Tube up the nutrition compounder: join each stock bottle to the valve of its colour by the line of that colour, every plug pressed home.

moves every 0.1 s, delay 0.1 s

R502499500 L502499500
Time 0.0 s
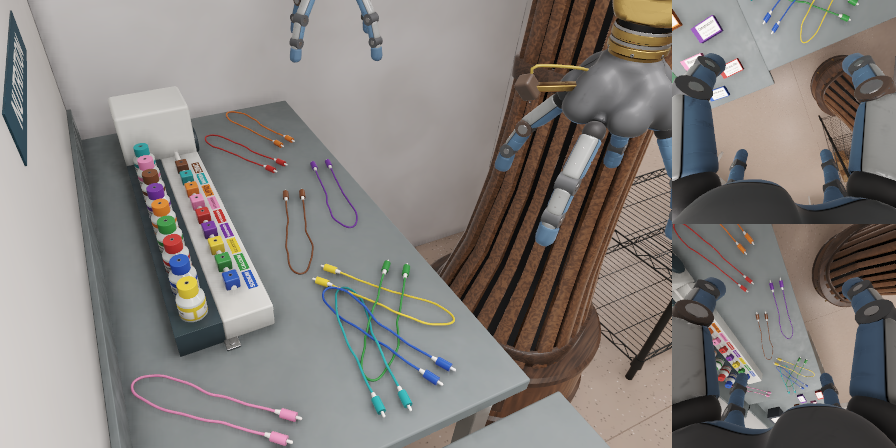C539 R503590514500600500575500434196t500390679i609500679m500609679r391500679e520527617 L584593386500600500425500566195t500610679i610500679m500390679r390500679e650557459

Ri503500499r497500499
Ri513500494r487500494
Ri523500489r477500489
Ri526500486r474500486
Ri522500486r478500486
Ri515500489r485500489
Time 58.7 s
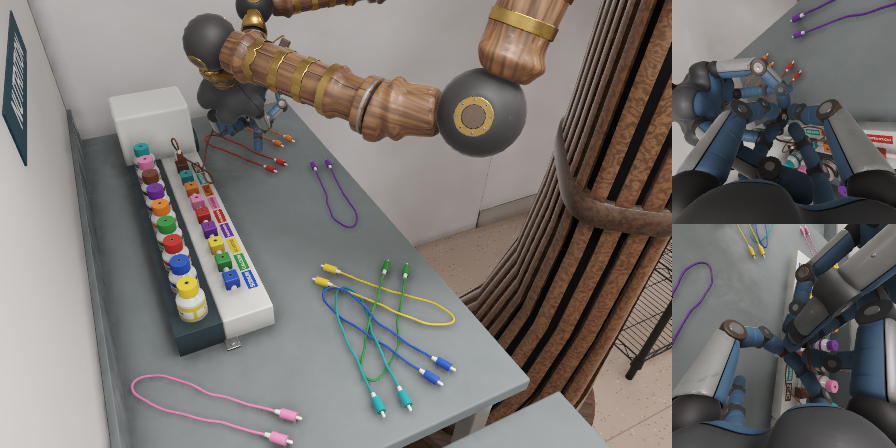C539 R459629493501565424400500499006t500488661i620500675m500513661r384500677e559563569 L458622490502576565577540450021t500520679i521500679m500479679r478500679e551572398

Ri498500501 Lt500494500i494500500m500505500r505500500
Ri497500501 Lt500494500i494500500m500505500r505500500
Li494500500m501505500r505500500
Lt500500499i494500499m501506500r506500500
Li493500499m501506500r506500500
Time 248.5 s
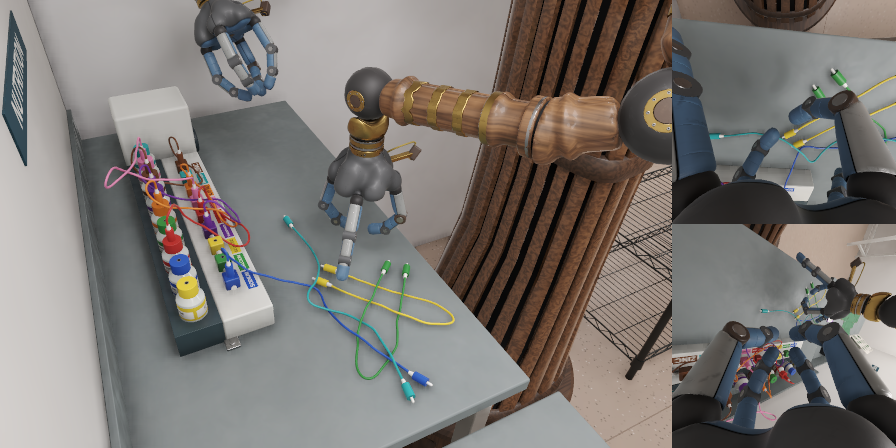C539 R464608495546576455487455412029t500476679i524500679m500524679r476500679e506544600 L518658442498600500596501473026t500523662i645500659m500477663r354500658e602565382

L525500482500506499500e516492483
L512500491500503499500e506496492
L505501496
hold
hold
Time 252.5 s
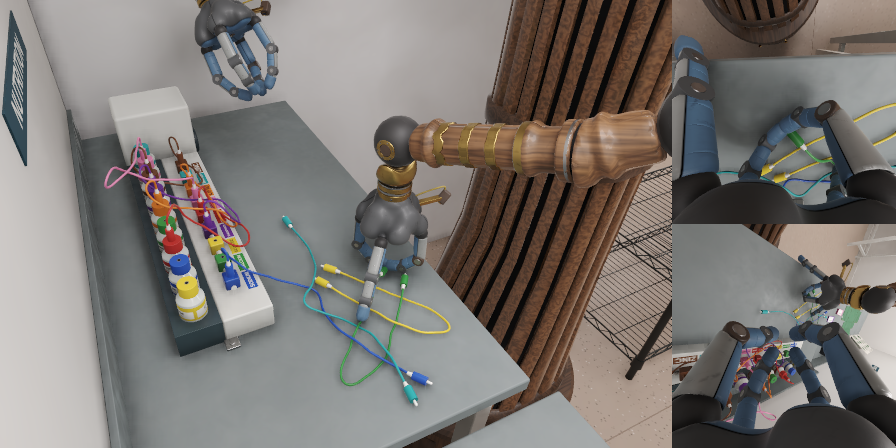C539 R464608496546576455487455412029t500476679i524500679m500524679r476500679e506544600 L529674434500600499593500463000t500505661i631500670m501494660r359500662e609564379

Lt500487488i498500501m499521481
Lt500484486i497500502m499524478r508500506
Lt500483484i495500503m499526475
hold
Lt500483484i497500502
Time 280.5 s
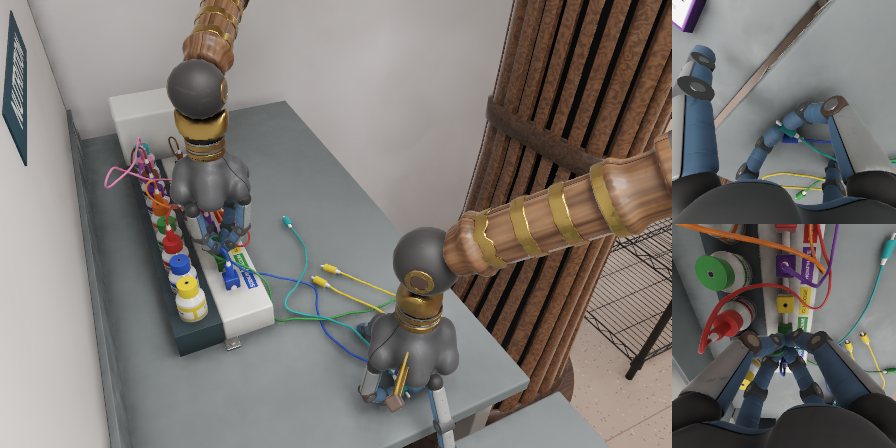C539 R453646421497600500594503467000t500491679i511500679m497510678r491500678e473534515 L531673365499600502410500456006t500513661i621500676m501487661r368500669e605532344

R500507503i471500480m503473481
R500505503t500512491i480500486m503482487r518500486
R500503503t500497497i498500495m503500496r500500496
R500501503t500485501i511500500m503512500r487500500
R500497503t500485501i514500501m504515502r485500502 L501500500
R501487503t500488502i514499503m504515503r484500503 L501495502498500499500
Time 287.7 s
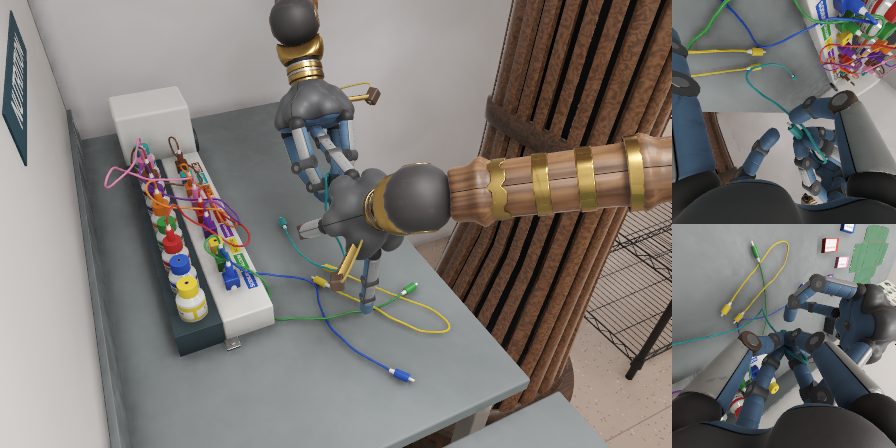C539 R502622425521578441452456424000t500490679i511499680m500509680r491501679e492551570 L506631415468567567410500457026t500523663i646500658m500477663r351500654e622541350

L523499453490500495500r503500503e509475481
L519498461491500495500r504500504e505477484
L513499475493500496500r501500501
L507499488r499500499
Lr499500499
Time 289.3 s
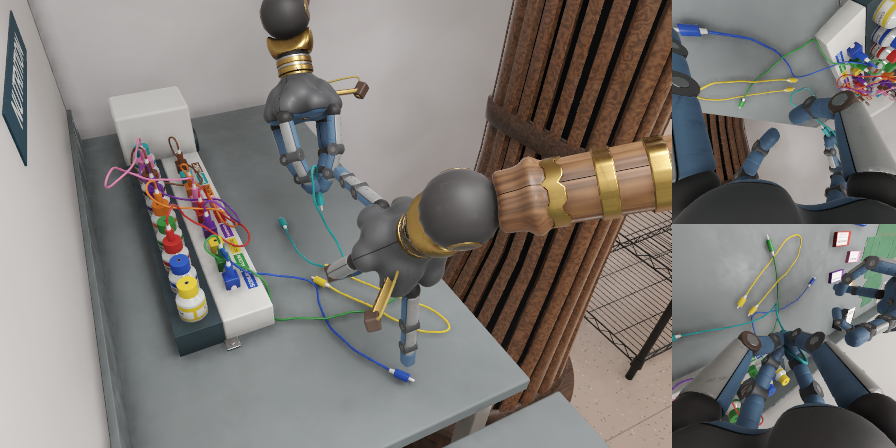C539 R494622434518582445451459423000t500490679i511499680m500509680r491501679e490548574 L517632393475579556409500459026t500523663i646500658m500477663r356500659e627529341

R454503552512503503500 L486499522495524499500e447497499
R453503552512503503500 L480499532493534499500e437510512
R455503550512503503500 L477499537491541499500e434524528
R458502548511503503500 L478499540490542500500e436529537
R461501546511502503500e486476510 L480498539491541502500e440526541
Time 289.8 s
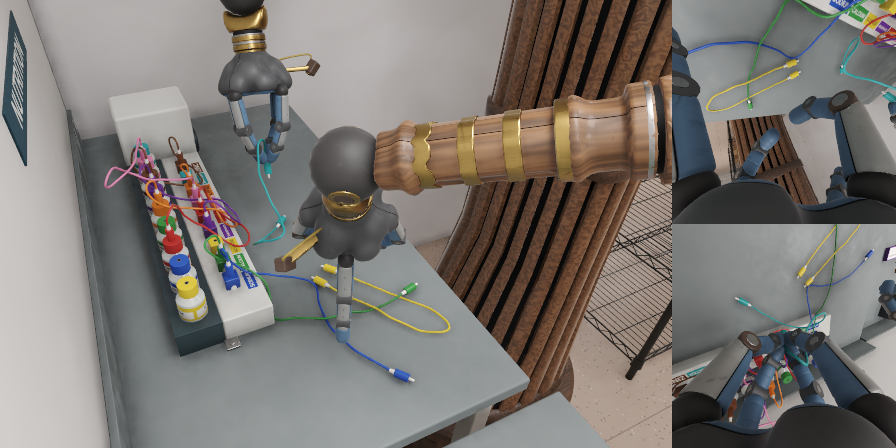C539 R468624461510592463449473418000t500490679i511499680m500509680r491501679e483534585 L508632407507586551401499515026t500523663i646500658m500477663r356500659e602533345

R462501545511502503500e487476507 L481498538491541504500e444523544
R462502544511503503500e488478505 L482499538492541505500e447515544
R461502542511503503500e489481503 L482500538493541505500e444500536
R457504537511503504500e486484495 L480500539494543507500e440486530
R454507529511503504500e484487486 L479499541495546509500e442480529
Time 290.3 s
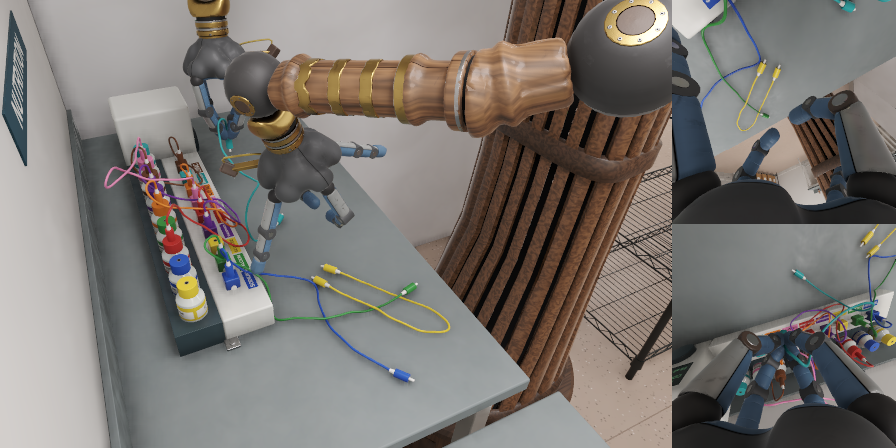C539 R446626486504598482446487417000t500490679i511499680m500509680r491501679e478522591 L498632427530593523440500580026t500523663i646500658m500477663r356500659e572541366

R453512514509502503500e481494473 L479498542496547510500e448480531
R456517500507502502500e481501463 L479499542498548511500e455481532
R466517491504501502500e485505464 L481502542501548511500e463484531
R479515489 L482505540503548510500e470487529
R491510493 L483512538505548510500e477492527
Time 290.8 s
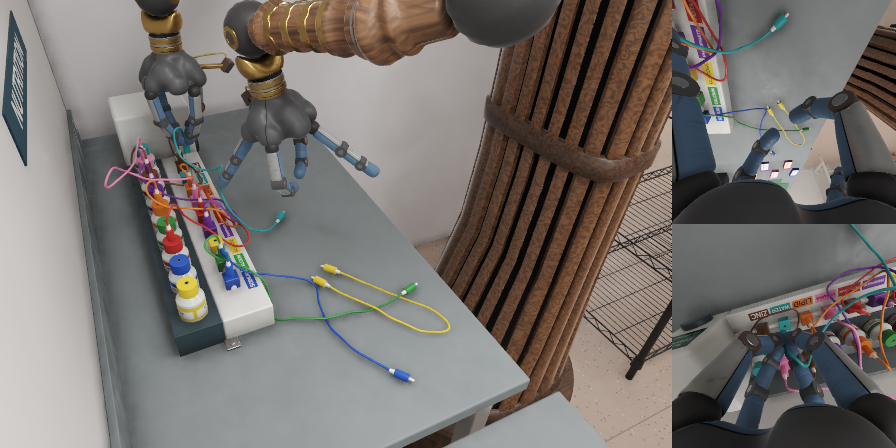C539 R422634490501600494443495418000t500490679i511499680m500509680r491501679e470519579 L485633449519598495527500596026t500523663i646500658m500477663r356500659e546531382

R500504498 L484519535506548509500e483496525
R502501500 L486522531507544508500
L488521526507538506500
L491515517506527504500
L495509509504516503500
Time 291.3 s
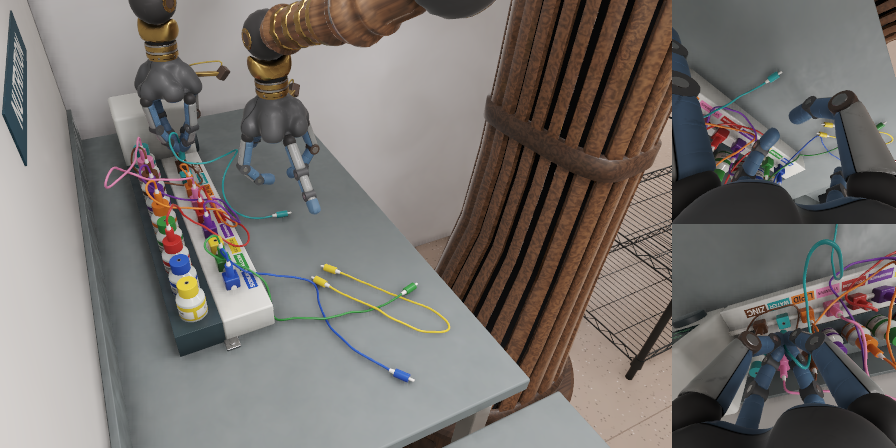C539 R421637490500600494443495418000t500490679i511499680m500509680r491501679e469521575 L476644466502600497589500546026t500523663i646500658m500477663r356500659e537528395

L499504503502507501500
hold
hold
R502498500
hold
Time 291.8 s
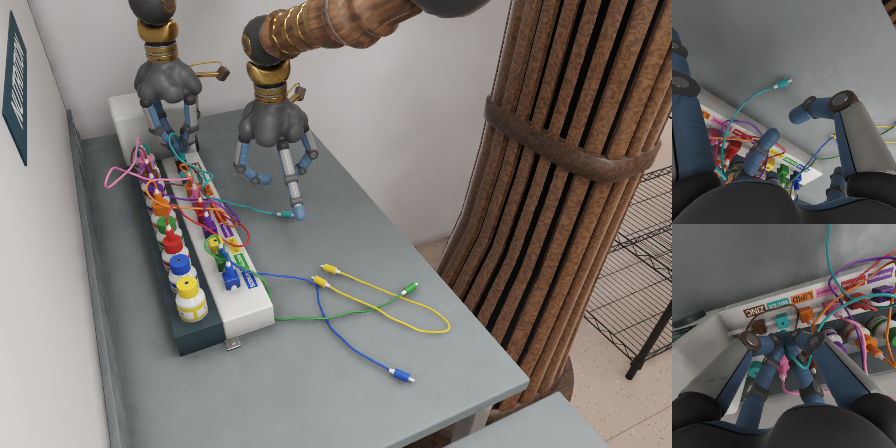C539 R421637489500600494443495418000t500490679i511499680m500509680r491501679e469521575 L475645468501600499593500537026t500523663i646500658m500477663r356500659e536528397

hold
hold
hold
R502499499 L501499498
R502499498 L502499497
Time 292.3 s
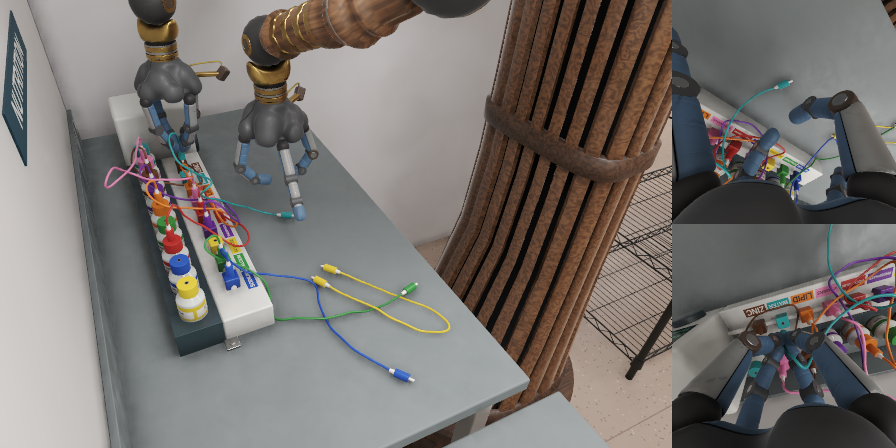C539 R421637489500600494443495418000t500490679i511499680m500509680r491501679e469521575 L475646468501600499593500537026t500523663i646500658m500477663r356500659e536529397

L502499498
hold
R502498500
hold
R502500500 L502501501500498501500
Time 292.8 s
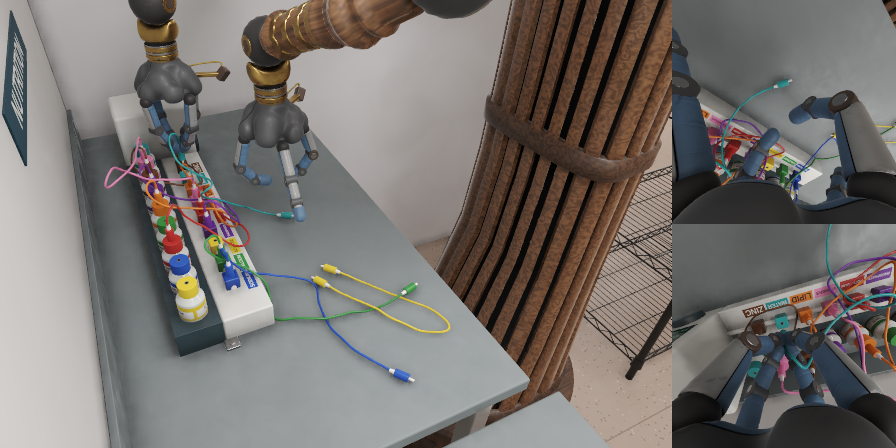C539 R421636489500600494443495418000t500490679i511499680m500509680r491501679e469521575 L475646467501600499593500537026t500523663i646500658m500477663r356500659e536528397

R502503500 L503506503500493501500
R502506500 L505513505500486500500
R502510500 L507521509500476500500
R503512500 L508529511500467501500e512526521
R503511500 L507535510500462501500e515529525
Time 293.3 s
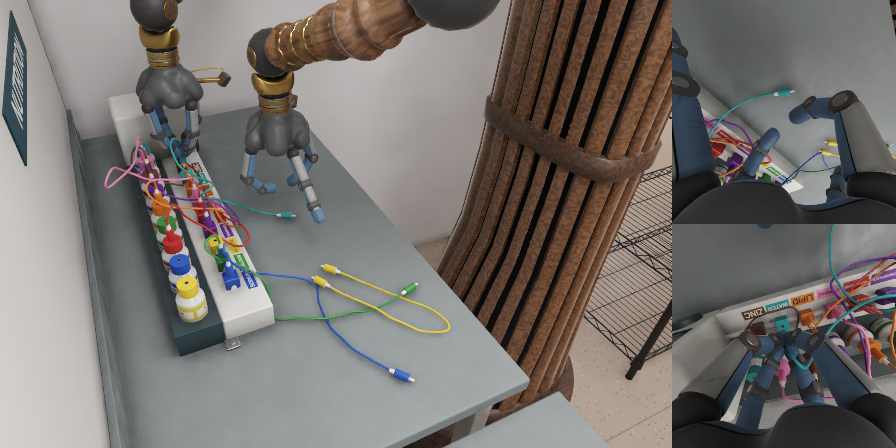C539 R421640489500600494443495418000t500490679i511499680m500509680r491501679e470523574 L476653471501600499579500562026t500523663i646500658m500477663r356500659e538533401

R502508499 L506537507500464501500
R501506499 L504534503500471501500
R501505499 L503529501500480502500
R502504499 L501521500501489502500
R502504500 L500513499t500495500m500504500
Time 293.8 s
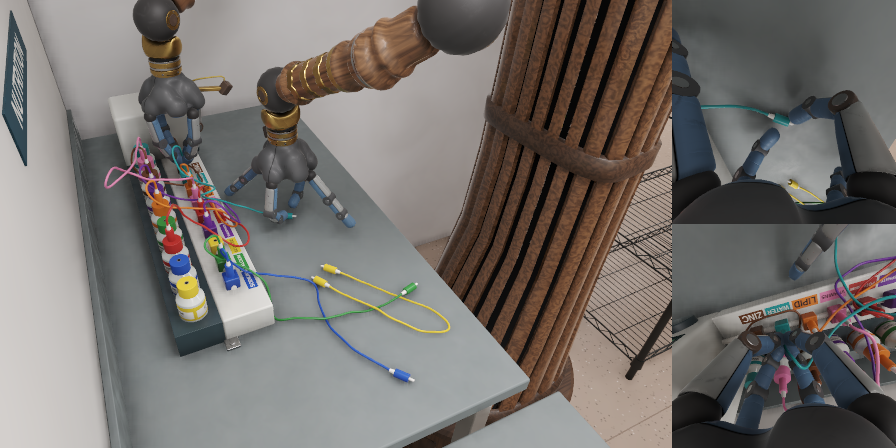C539 R421644489500600494443495418000t500490679i511499679m500509680r491501679e470525572 L478671473500600500536500593026t500523663i646500658m500477663r356500659e544545413

R502504500 L501506499m500505500
L501502499t500495500m500505500
L501500500500500500500t500495500m500505500
Lt500495500m500505500
Lt500495500m500505500
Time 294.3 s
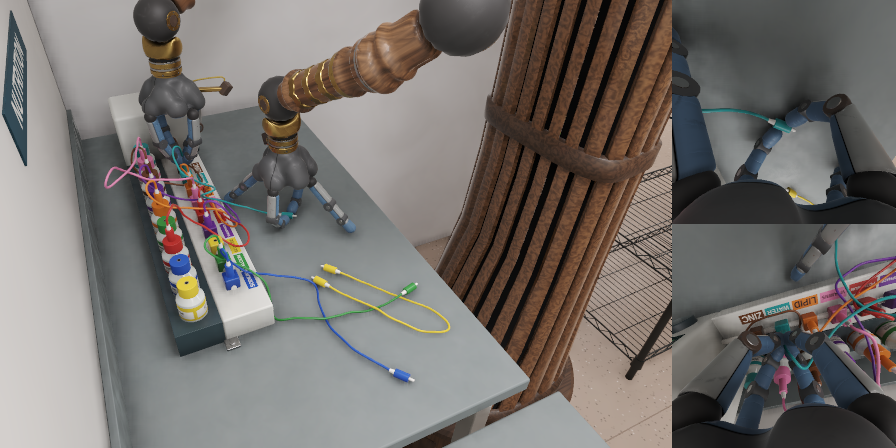C539 R421644489499600494443495418000t500490679i511499679m500509680r491501679e470525572 L478674473500600500534500594013t500516663i646500658m500483663r356500659e544546416

L501500499t500495496i499500501m500508494r500500499
Lt500489489i495500504m500518484r503500502
Lt500483483i492500507m500527474r506500505
Lt500484485i492500507m499526476r506500505
Lt500484487i492500506m498526478r507500505
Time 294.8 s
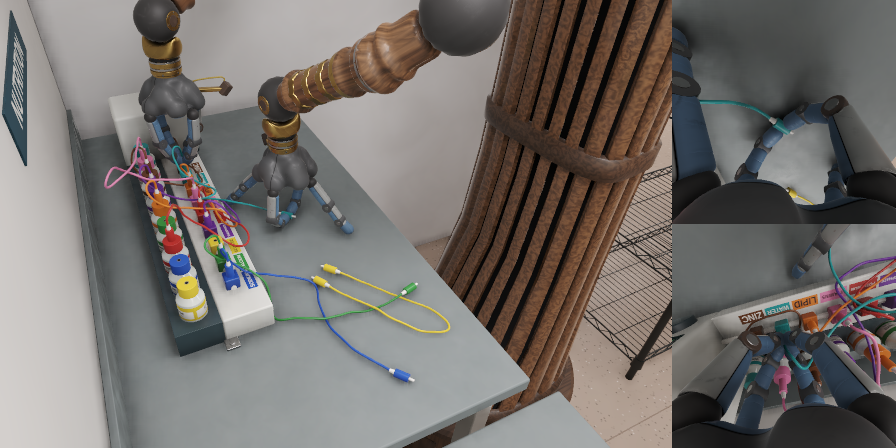C539 R421644489499600494443495418000t500490679i511499679m500509680r491501679e470525572 L478674473500600500535500594007t500512660i641500662m502486660r361500664e544546416

Li491500506m497525479r507500505
Li492500506r508500505
Li492500506r508500506
hold
hold
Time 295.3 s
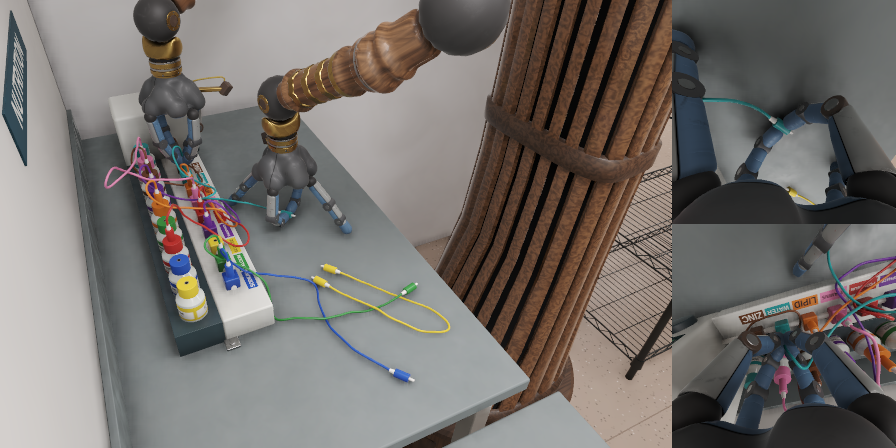C539 R421644489499600494443494418000t500490679i511499679m500509680r491501679e470525572 L478674473500600500535500594007t500513661i637500665m502486660r364500666e544546416

R502501499 Li492500506
R502498499
R502496499
R502495499
hold
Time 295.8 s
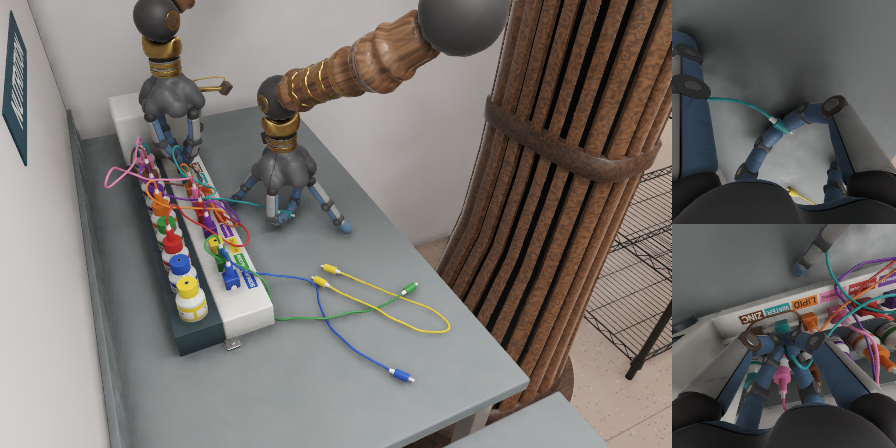C539 R421644489500600494443495418000t500490679i511499680m500509680r491501679e470525572 L478673473500600500535500594007t500513661i636500666m502486660r364500666e544546415

R502498499
R502503500
R502505500
R502506500
hold
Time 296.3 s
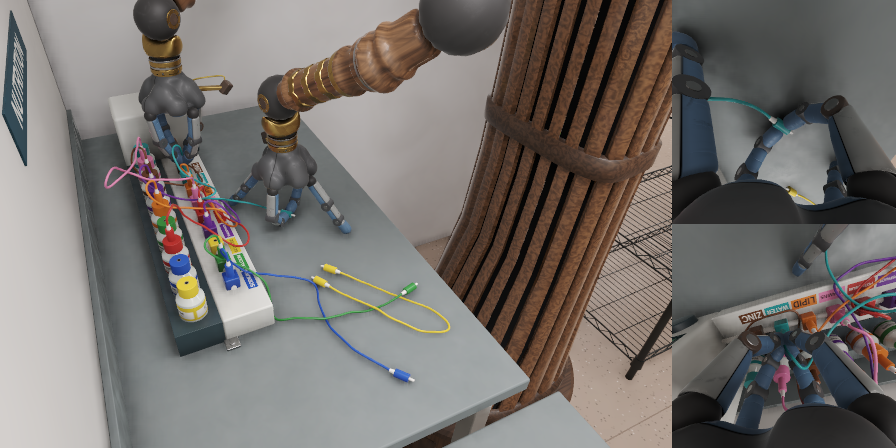C539 R421644489499600494443494418000t500490679i511499679m500509680r491501679e470525572 L478673473500600500535500594007t500513661i635500667m502486660r365500667e544546415

Lm496525479
hold
hold
R502504500
R502502500
R502499500
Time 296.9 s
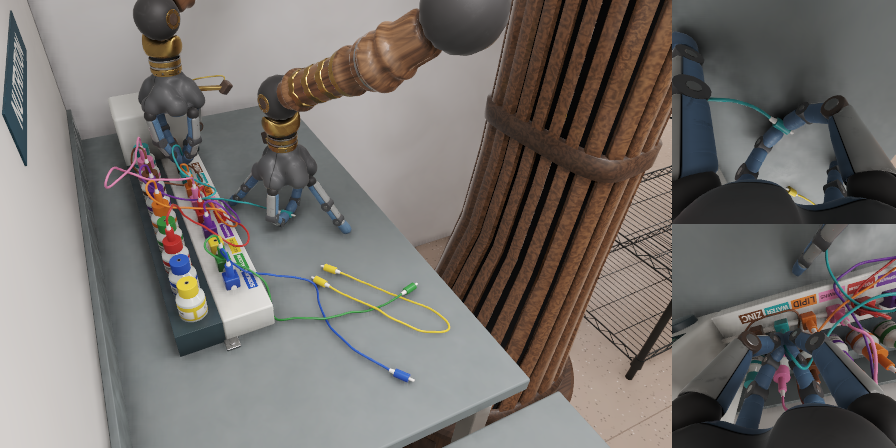C539 R421644489499600494443494418000t500490679i511499679m500509680r491501679e470525572 L478673473500600500535500594007t500513661i635500667m501486660r365500667e544546416

R503497501e497496498
Re497496498
R502499500
R502502501
R501504501
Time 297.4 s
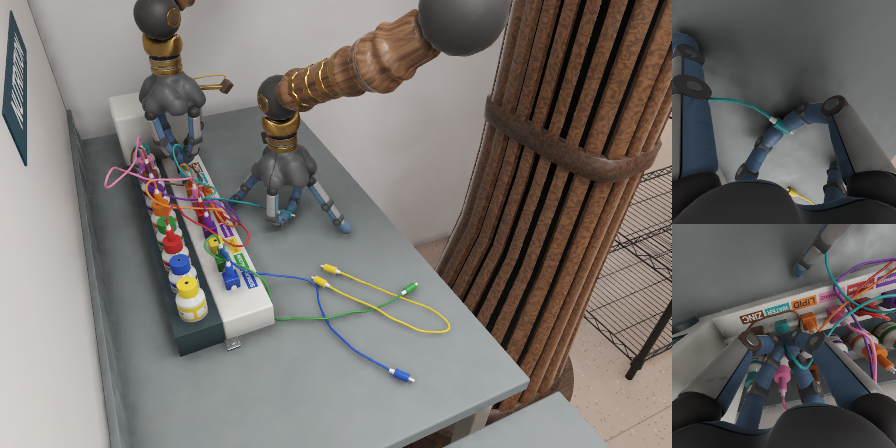C539 R422643489500600494443495418000t500490679i511499680m500509680r491501679e470524573 L478673473500600500535500594007t500513661i635500667m501486660r365500667e544546415

R502504500
R502504499
R502504499
hold
hold
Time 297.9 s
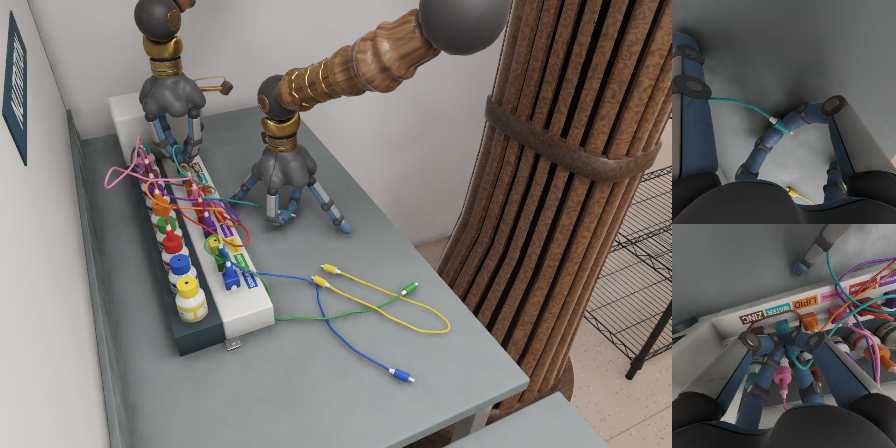C539 R421644489499600494443494418000t500490679i511499679m500509680r491501679e470525572 L478673473500600500535500594007t500513661i635500667m501486660r365500667e544546416

R502500500 Lt501484487m495525479
R502496500
R502488499
R501481499
R501482499
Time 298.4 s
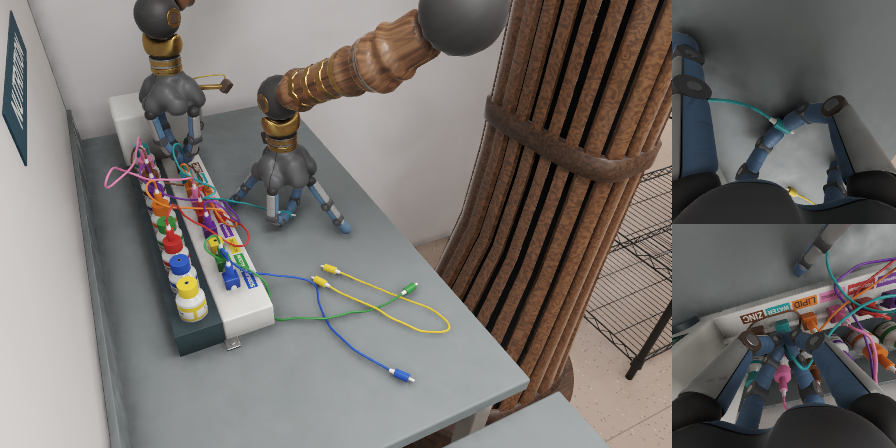C539 R422642489500600494443495418000t500490679i511499680m500509680r491501679e470524573 L478673473500600500535500594007t500513661i635500667m500486661r365500667e544546415

R501486500
R501493500
hold
R502499499
hold
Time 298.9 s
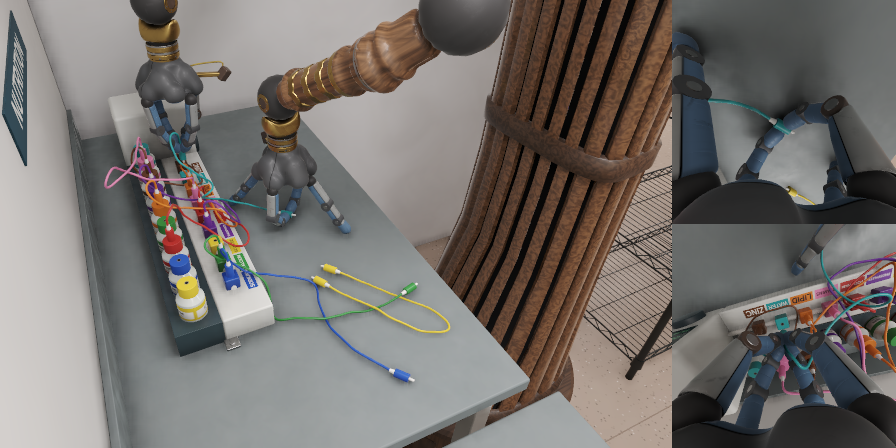C539 R421637489499600494443494418000t500490679i511499680m500509680r491501679e469522575 L478673473500600500535500594007t500513661i635500667m500486661r365500667e544546415

hold
hold
R501503500
R501507500
R501510500
R501511500
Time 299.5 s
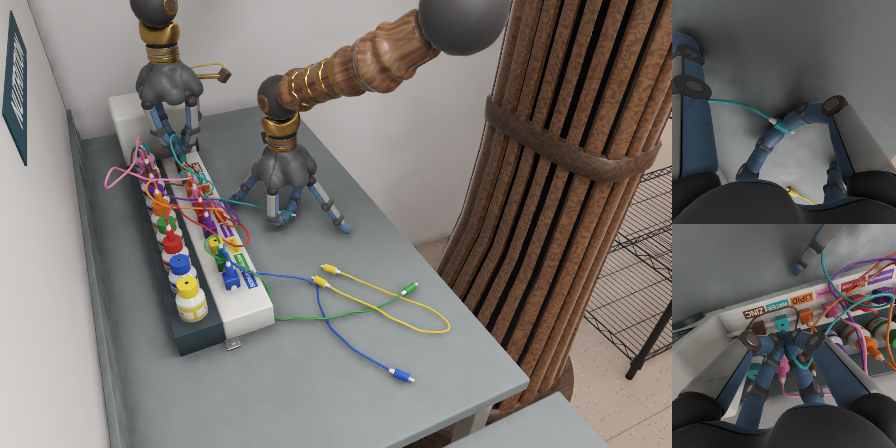C539 R421638489500600494443495418000t500490679i511499680m500509680r491501679e470522575 L478673473500600500535500594007t500513661i635500667m500486661r365500667e544546415

R501510500e499503492
R502508500
R501507500
R501506500
R502504500
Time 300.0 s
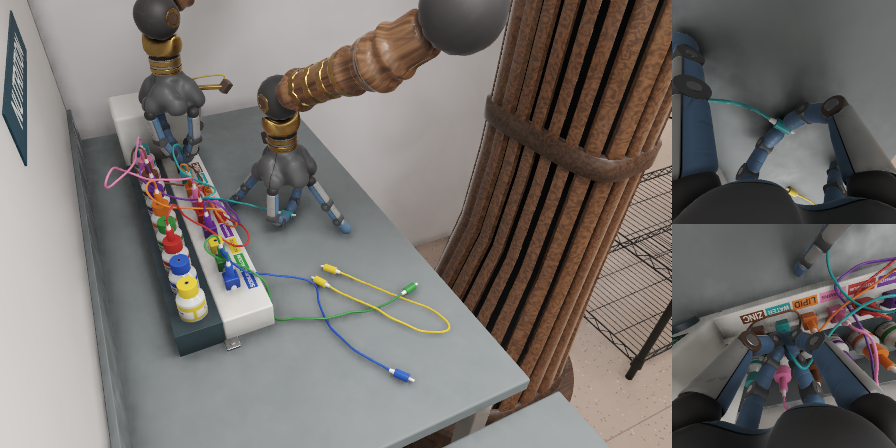C539 R421644489500600494443495418000t500490679i511499680m500509680r491501679e470525572 L478673473500600500535500594007t500513661i635500667m500486661r365500667e544546415

R502504500
hold
hold
hold
R502505499
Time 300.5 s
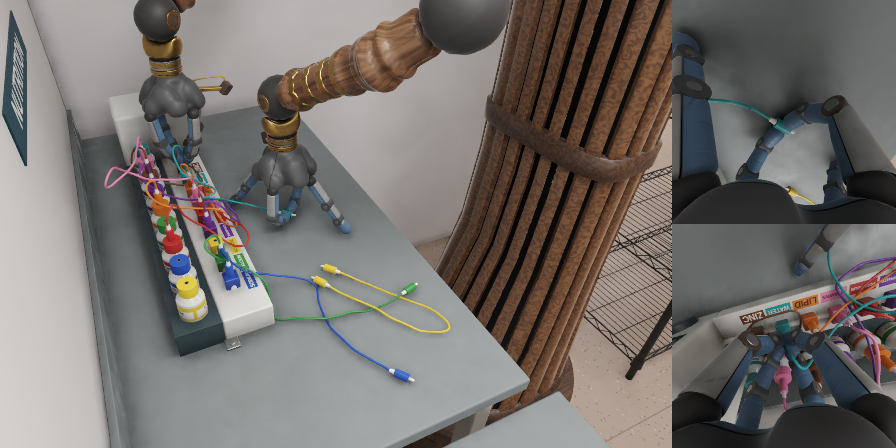C539 R421644489499600494443494418000t500490679i511499679m500509680r491501679e470525572 L478673473500600500535500594007t500513661i635500667m500486661r365500667e544546416

R502507499
R502508500
R502511500
R503512500
R503510499
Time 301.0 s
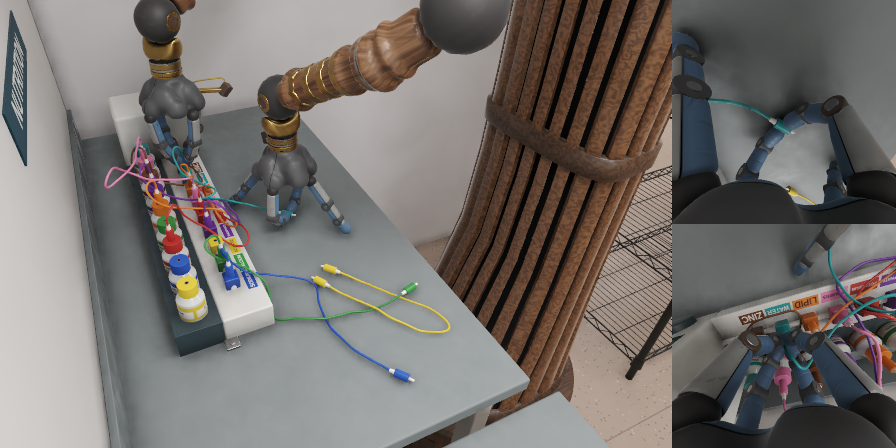C539 R421646489499600494443494418000t500490679i511499679m500509680r491501679e471526571 L478673473500600500535500594007t500513661i635500667m500486661r365500667e544546416

R502509500501500500500
hold
hold
Lt501483486m498525479
hold
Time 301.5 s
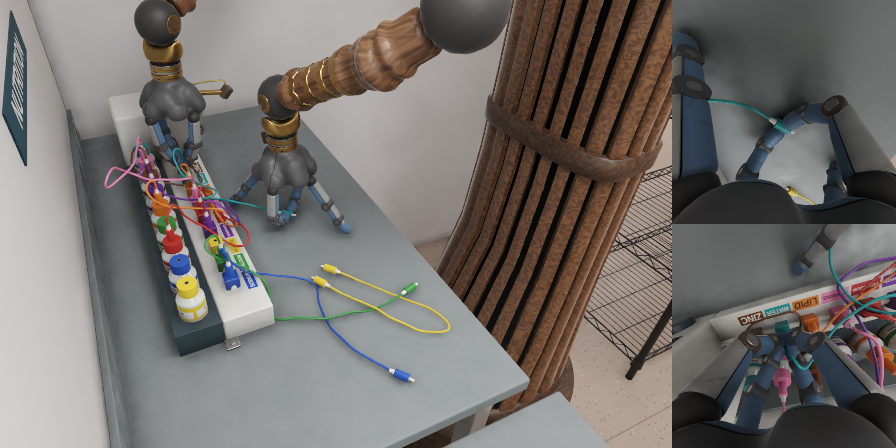C539 R421646489499600494443495418000t500490679i511499679m500509680r492501679e470526571 L478673473500600500535500594007t500513661i635500667m500486661r365500667e544546416

hold
R502508500 L502496499500501502500
R502506500t500521487i470501479r529499479 L501488497501503503500
R502505500t500513491i479501485m500479485r519499486 L500476494504507507500e505494462
R502503500t500498496i498501494m500499494r500499495 L501467491506511511500e511491446
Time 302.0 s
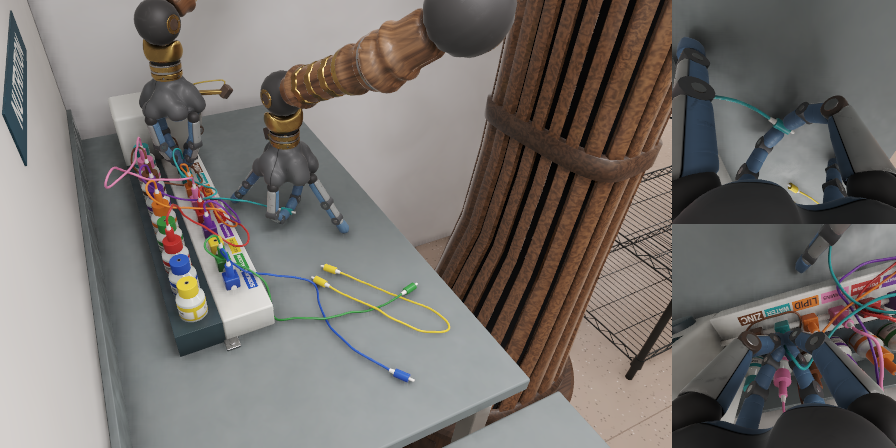C539 R421646489499600494443495418000t500490679i511499679m500509680r491501679e470526571 L478670473497600501538500593007t500513661i630500671m500486661r370500670e545546412

R503502500t500486501i511501499m500513499r486499500 L503464488508513513500
R502500500t500486501i513501500m499515500r484499501 L503463487510515514500
R502496501t500486502i514501502m499516502r484499503 L503463487511516515500
R502495501t500496500i507500501m500507501r493500501 L503464487511517515500
R502494501t500501500i502500501m500501501r499500501 L502465488512517514500
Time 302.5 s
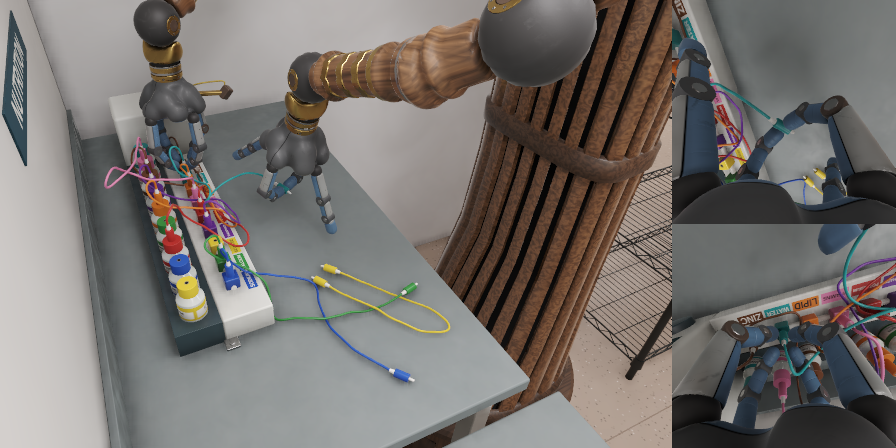C539 R421646489500600494443495418030t500474679i524500678m500524678r476500679e471526572 L477650467473594522561499579007t500513661i629500671m500486661r371500671e555541381

R502492501t500502500 L501468488513516512500
R501490500r501500500 L500470488513515510500
R501489500i499500500 L500471489513515510500
R502488501499500500500e497493502 L500474490513514509500
R505488502498500499500 L500482494510510507500
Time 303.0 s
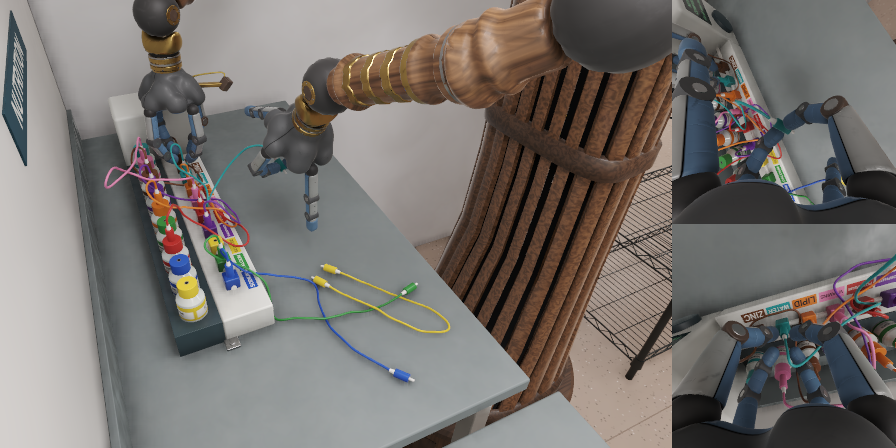C539 R421641489499600494443495418028t500476679i524500679m500524679r476500679e470524574 L477633462465579551582499558007t500512661i629500671m500486661r371500671e564528361

R508488503497499499500 L497489497507506505500e476468498
R509488503496499499500 L498493500505505503500e488487500
R509488503496499499500 L498492500504505503500e504505499
R509488503496499499500 L501493502505505503500
R509487502497499499500 L500492501505505503500
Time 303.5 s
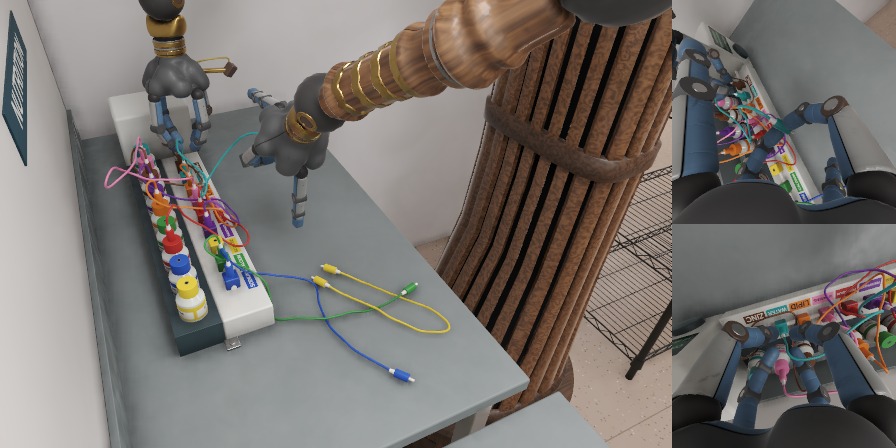C539 R425635491501599488444491417028t500476679i524500679m500524679r476500679e472522581 L475628461465569563588500548007t500512661i629500671m500486661r371500671e559517356

R518484505492498497500e507493520 L499496504504504502500
R532479511484496495500e522495541 L497503508503503502500
R541477517479494494500e539504552 L497507512
R548478517476494492500e550514550 L498505511501500501500
R551480513475494492500e555520541 L499503506
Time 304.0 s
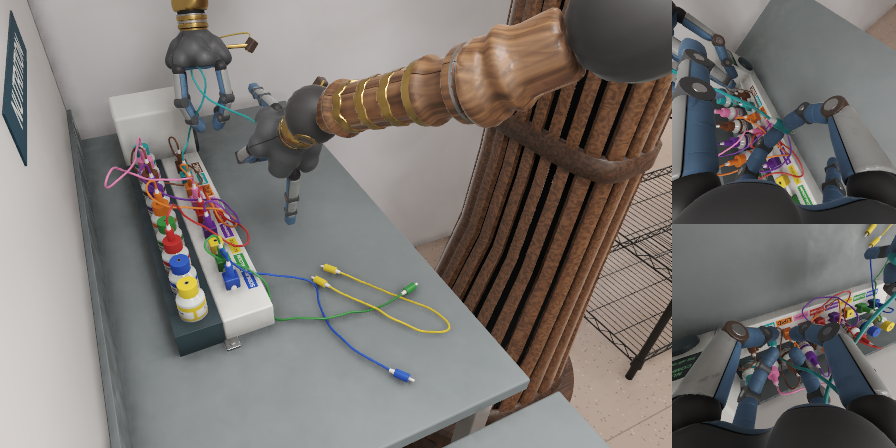C539 R440625495510593464449474418029t500476679i524500679m500524679r476500679e483520600 L473628465467564569590500543007t500512661i629500671m500486661r371500671e567529359

R548487498478494493500e546524524
R544496480483495495500e531526505 L501500498500500500500
R537503464490497496500e513523491
R529505456
R522499459
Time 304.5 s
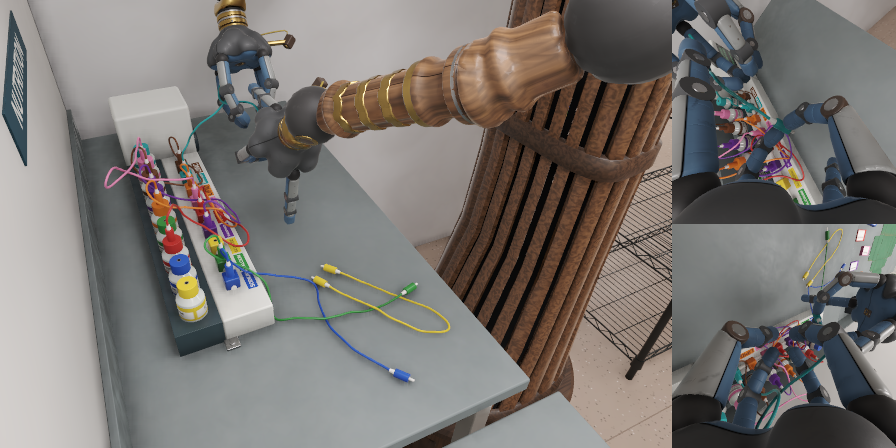C539 R463621486522577440452455425028t500476679i524500679m500524679r476500679e503531611 L472629466467564569590500543007t500512661i629500671m500486661r371500671e567531361

R518491467
R513488478
R509489487
R505492493
hold
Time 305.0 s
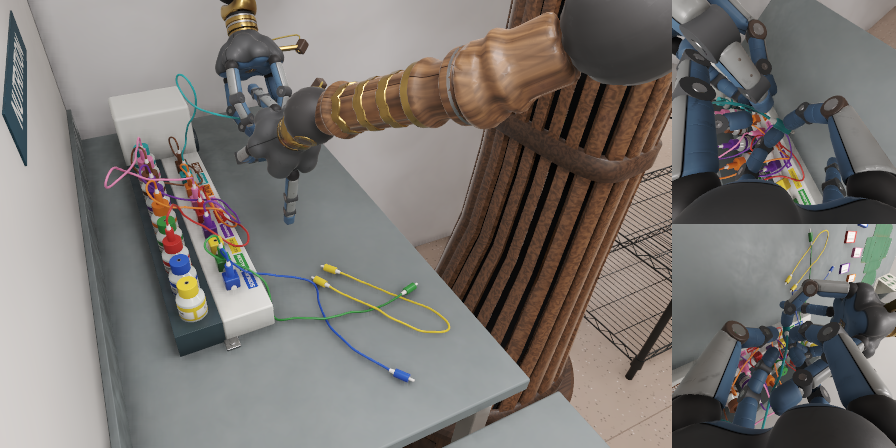C539 R469617473522577440451455425028t500476679i524500679m500524679r476500679e500534605 L472629466467564569590500543007t500512661i629500671m500486661r371500671e566531361

hold
hold
hold
R502499500
hold
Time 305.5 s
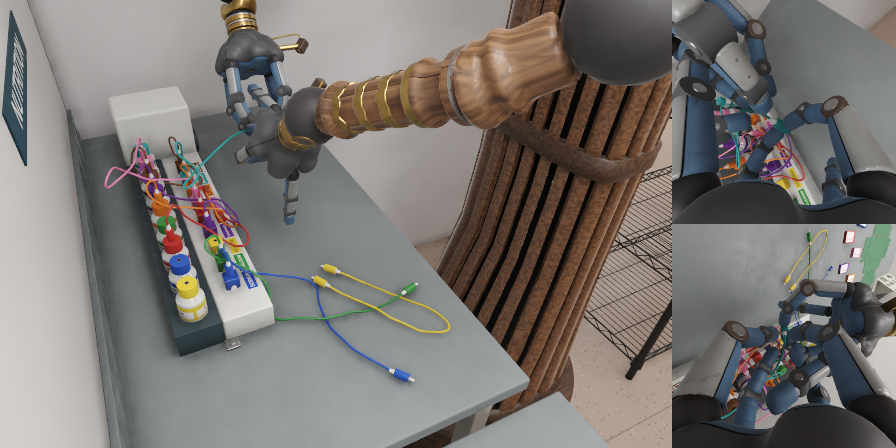C539 R469617472522577440451455425028t500476679i524500679m500524679r476500679e499534605 L472629466467564569590500543007t500512661i629500671m500486661r371500671e567531361

hold
hold
hold
hold
hold
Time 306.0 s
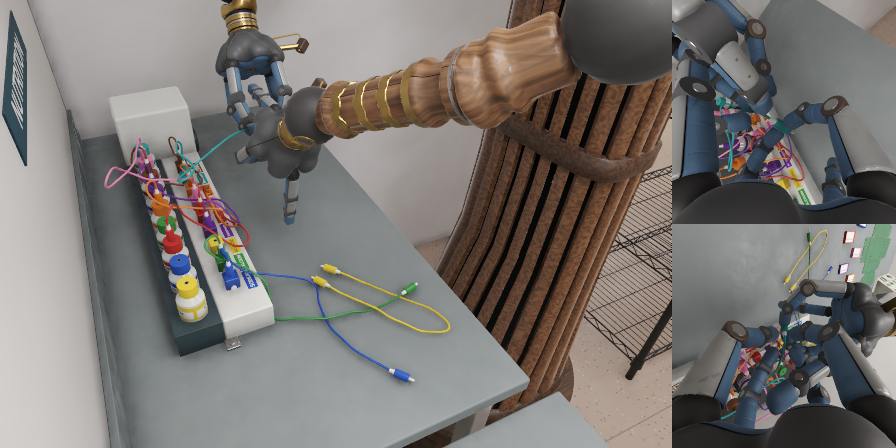C539 R469617472522577440451455425028t500476679i524500679m500524679r476500679e499534605 L472629466467564569590500543007t500512661i629500671m500486661r371500671e567531361

hold
hold
hold
hold
R502501497
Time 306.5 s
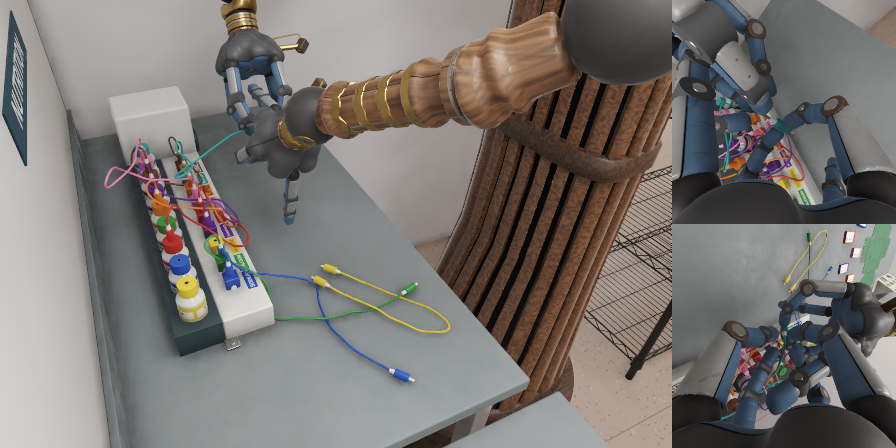C539 R469617472522577440451455425028t500476679i524500679m500524679r476500679e499534605 L472629466467564569590500543007t500512661i629500671m500486661r371500671e567531361

R503504494501499500500
R504508491502498500500
R504509490503499500500t500503500i497500500m500497500r503500500
R504508491502499500500t500505500i495500500m500494500r505500500
R504505495i495500500
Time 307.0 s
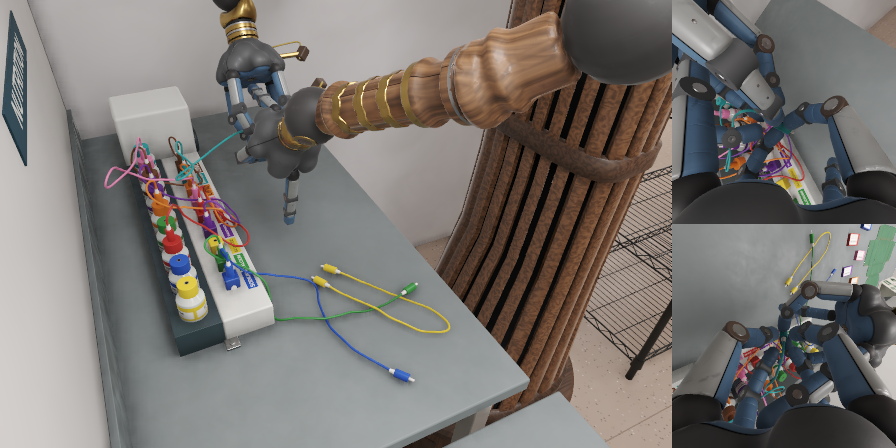C539 R470621469524578442453457423026t500478679i523500679m500523679r477500679e497536601 L472629466467564569590500543007t500512661i629500671m500486661r371500671e567531361

R503502498t500505500i495500500m500494500r505500500
Rt500505500i495500500m500494500r505500500
Rt500505500i495500500m500494500r505500500
Rt500505500i494500500m500494499r506500500
Rt500505500i494500500m500493499r506500500
